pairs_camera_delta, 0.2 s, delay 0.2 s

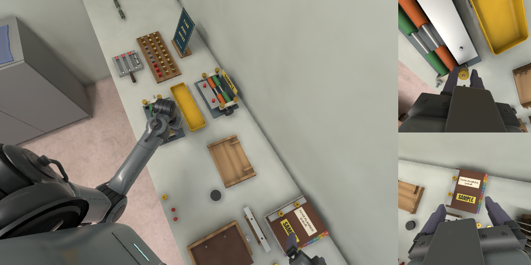R 338 373 607, 38 -10 92, 75 62 -24, 94. L -123 -9 888, 0 37 93, 96 27 -11, 31. Base. Head 42 69. Camera 903, 0 -36 -93

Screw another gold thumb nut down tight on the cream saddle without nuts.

R: position x=+0 y=+0 z=+0 | L: position x=+0 y=+0 z=+0 rotation rx=+0.1 ry=-18.6 rz=-47.3 | base forward=+0 left=+0 turn_left=+0.0
